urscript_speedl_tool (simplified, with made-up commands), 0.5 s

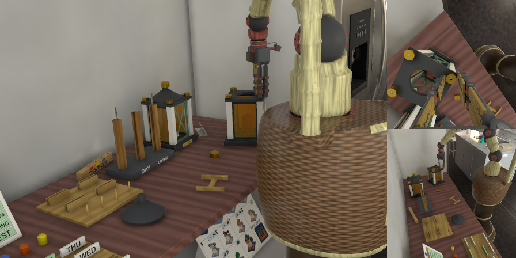R 231 471 1857, 0 100 0, 34 0 -94, 34. Base. Camera 697, -2 31 95, 100 7 0

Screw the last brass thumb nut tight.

speedl(in_tool([-0.001, 0.001, 0.000, -0.01, -0.01, -2.03]), a=5)
rq_move(190)
set_base([0.000, 0.000, 0.000])
